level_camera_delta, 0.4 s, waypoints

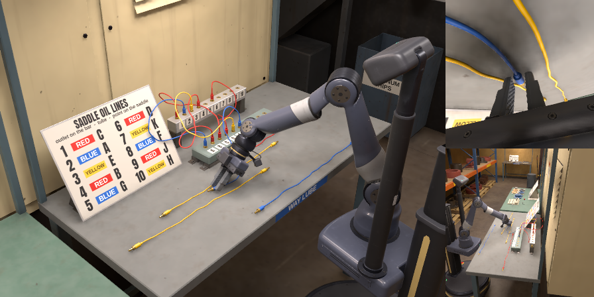R -23 1059 1420, -55 77 -34, 52 0 -85, 18. Base. Camera 1937, 0 54 84, 100 0 0

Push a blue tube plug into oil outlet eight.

R500503500 B500500500
